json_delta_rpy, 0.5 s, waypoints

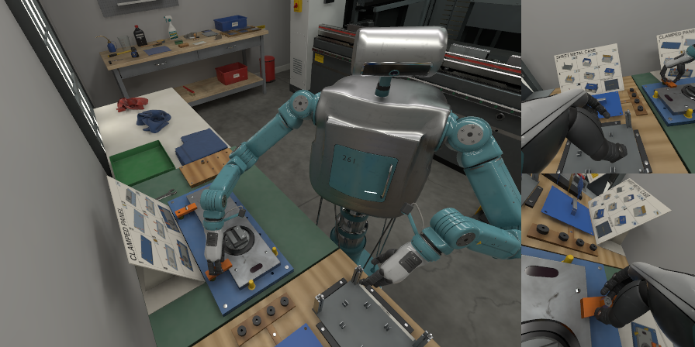R 558 -310 48, -1 0 -100, 93 36 -1, 24, tips 15 28 124, 24 67 126, 7 67 125. L 441 113 173, -10 -49 -87, -98 19 1, 37, tips 15 -11 124, 15 -82 126, 6 -44 74. Base. Camera 868 83 828, -64 -42 -65, -50 86 -7

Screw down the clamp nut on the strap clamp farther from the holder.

{"right": {"position": {"x": 2.0, "y": -1.0, "z": 0.8}, "rotation": {"roll": 0.3, "pitch": -0.6, "yaw": 51.2}, "grip": 0.17, "thumb": {"thumb_x": 0.0, "thumb_y": 4.0, "thumb_z": 0.0}, "index": {"index_x": 0.0, "index_y": -5.5, "index_z": -0.1}, "middle": {"middle_x": 0.0, "middle_y": -5.4, "middle_z": -0.1}}, "left": {"position": {"x": 0.1, "y": 0.2, "z": -0.1}, "thumb": {"thumb_x": -0.4, "thumb_y": -0.2, "thumb_z": 0.0}, "index": {"index_x": 0.8, "index_y": 0.8, "index_z": 0.1}, "middle": {"middle_x": 0.0, "middle_y": -0.1, "middle_z": 0.5}}, "base": {"forward": 0.0, "left": -0.1, "turn_left": 0.0}}
